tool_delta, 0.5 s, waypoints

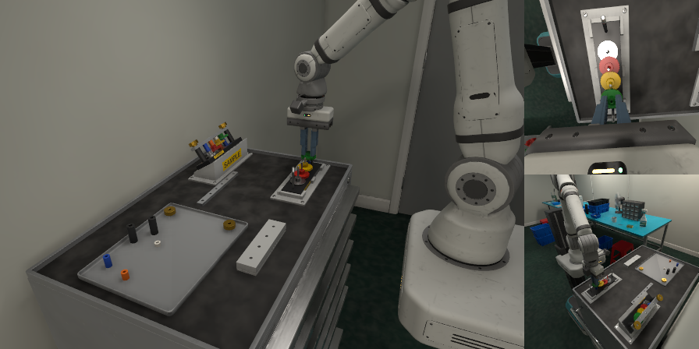R 117 382 883, 0 100 0, -91 0 42, 14. Base. Camera 457, -1 46 89, 100 2 0

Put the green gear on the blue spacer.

R500499511500500500487 B500500500
